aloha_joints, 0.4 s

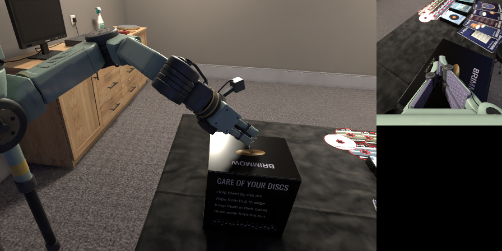R joints -77 102 81 127 125 82 -84, 757 167 226, 67 38 -64, 49 -87 0, 0. Torso joints 619. Camera 669 -347 531, -10 86 -49, 99 14 3
[-1.343, 1.785, 1.422, 2.220, 2.184, 1.434, -1.475, 0.00, 0.619]

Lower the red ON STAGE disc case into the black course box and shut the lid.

[-1.339, 1.777, 1.440, 2.221, 2.198, 1.432, -1.481, 0.00, 0.619]
